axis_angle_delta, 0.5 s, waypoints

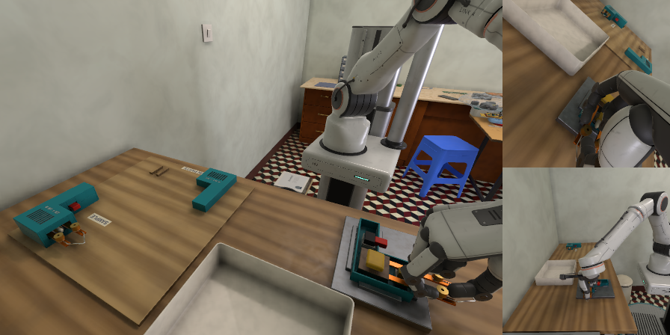R 548 304 43, 0 0 -100, 27 -96 0, 7, tips 18 46 155, 33 84 157, 9 63 98, -14 59 88, -31 57 79. Base. Camera 925 174 433, -71 -48 -51, -57 82 0

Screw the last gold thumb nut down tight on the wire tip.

position: 0.0 0.0 0.0; gripper: 0.0; thumb: 0.0 1.3 -0.2; index: 0.1 -1.3 -0.3; middle: 0.0 0.0 -0.1; ring: 0.0 0.0 -0.1; little: 0.1 0.0 0.0
base: 0.0 0.0 0.0
